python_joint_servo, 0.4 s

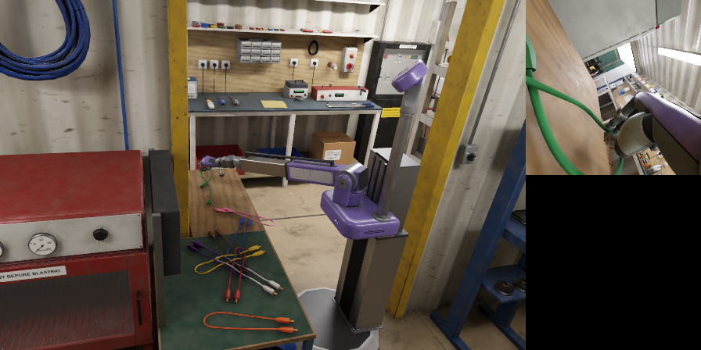R joints 54 77 311 73 -17 -105, 672 -743 39, 32 -57 -75, 85 -18 50, 0, tips 15 39 122, 23 52 120, 6 50 122, -8 28 64, -17 31 57. Torso joints 703. Base. Camera 996 1495 1157, -28 -85 -45, -96 28 8
arm.servo_j([0.936, 1.340, 0.311, 1.281, -0.303, -1.831])
arm.gripper.move(0.000)
arm.move_thumb(0.015, 0.039, 0.122)
arm.move_index(0.023, 0.052, 0.120)
arm.move_middle(0.006, 0.050, 0.122)
arm.move_ring(-0.008, 0.028, 0.064)
arm.move_little(-0.017, 0.031, 0.057)
torso.move(0.703)
base.move(0.000, 0.000, 0.000)

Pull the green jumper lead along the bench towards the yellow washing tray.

arm.servo_j([0.942, 1.329, 0.315, 1.328, -0.300, -1.877])
arm.move_thumb(0.018, 0.058, 0.114)
arm.move_index(0.021, 0.043, 0.117)
arm.move_middle(0.005, 0.042, 0.118)
arm.move_ring(-0.008, 0.029, 0.063)
